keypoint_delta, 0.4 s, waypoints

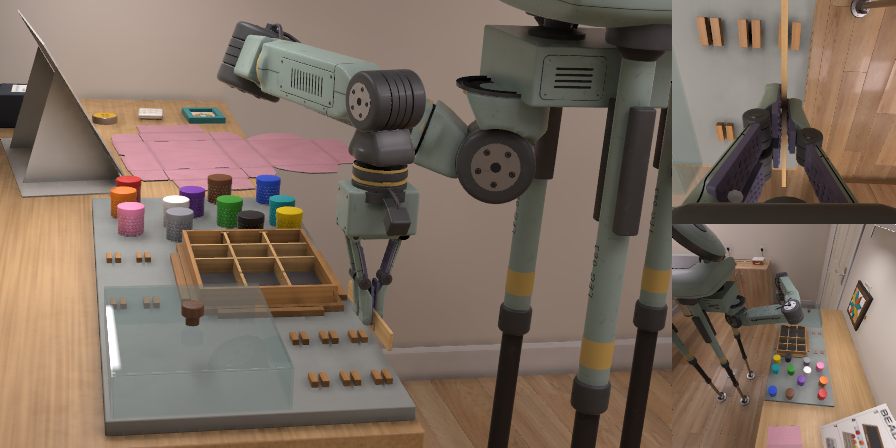R 70 491 1231, 0 100 -1, 97 0 26, 3. Base. Camera 576, 2 30 95, 100 -6 0

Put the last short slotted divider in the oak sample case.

R454479558513501494496500507 B500500500
